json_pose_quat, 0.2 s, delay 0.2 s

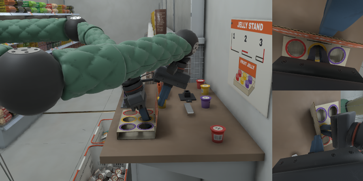R 788 -416 89, -34 15 -93, -85 38 37, 0. L 744 -397 16, 29 -14 -95, -43 -90 0, 13. Base. Camera 443 -1122 375, 33 90 -29, 93 -36 -5
{"right": {"position": [0.788, -0.416, 0.089], "rotation": [0.102, 0.535, -0.824, -0.158], "gripper": 0.000}, "left": {"position": [0.744, -0.397, 0.016], "rotation": [0.034, 0.962, -0.216, 0.161], "gripper": 0.013}, "base": [0.000, 0.000, 0.000]}

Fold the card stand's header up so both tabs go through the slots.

{"right": {"position": [0.775, -0.411, 0.087], "rotation": [0.103, 0.534, -0.824, -0.159]}, "left": {"position": [0.746, -0.397, 0.012], "rotation": [0.034, 0.962, -0.215, 0.163], "gripper": 0.014}}
